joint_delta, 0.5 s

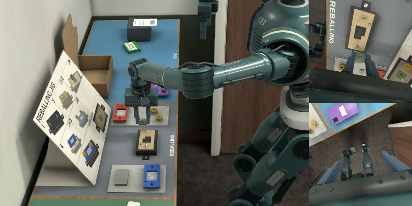R joints 107 40 -82 123 -69 98 -95, 332 -118 1104, 0 0 -100, 0 -100 0, 110. L joints 100 46 -114 93 -84 72 -35, 496 254 920, 0 -1 -100, 98 19 0, 27. Torso joints 411. Base. Camera 105 1565 1929, 21 -80 -57, -97 -23 -4

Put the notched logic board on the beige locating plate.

R502499501499502501500500 L487590483537467484448488 B500500500
